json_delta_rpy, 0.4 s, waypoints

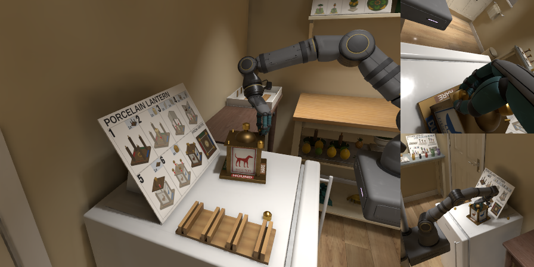R 480 43 132, 0 -1 -100, -60 80 -1, 17, tips 12 24 105, 18 54 106, 3 53 105. Base. Camera 344 825 459, 39 -83 -40, -91 -41 -3

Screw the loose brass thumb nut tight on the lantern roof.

{"arm": {"position": {"x": 0.0, "y": 0.8, "z": -0.1}, "rotation": {"roll": 0.2, "pitch": -0.3, "yaw": -50.5}, "grip": 0.00, "thumb": {"thumb_x": 3.9, "thumb_y": 26.5, "thumb_z": -11.6}, "index": {"index_x": -1.2, "index_y": -20.9, "index_z": -8.7}, "middle": {"middle_x": 0.0, "middle_y": -6.6, "middle_z": -3.5}}, "base": {"forward": -0.1, "left": 0.2, "turn_left": 0.0}}
